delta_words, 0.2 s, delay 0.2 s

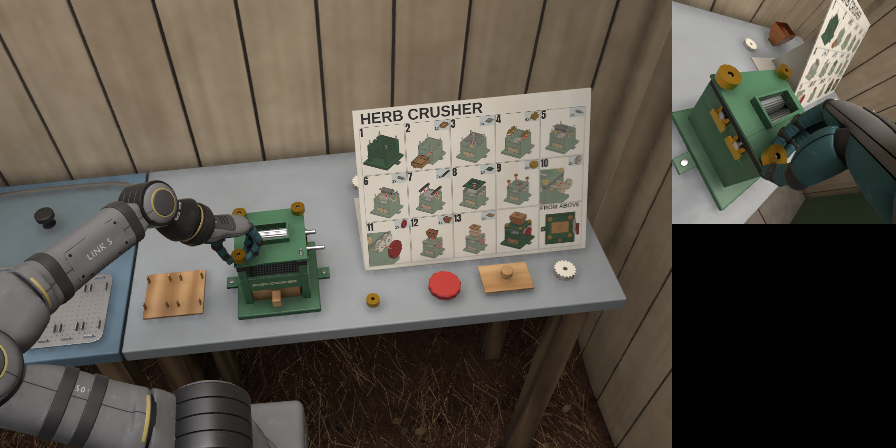R -204 814 661, 0 100 0, 90 0 44, 17, tips 12 24 105, 19 53 105, 4 53 105. Base. Camera 956, -4 75 66, 100 5 0

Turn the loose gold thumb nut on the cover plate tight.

R down 1 away 2 cw 51 close 15t504518495i499491497m500497499 B500500500
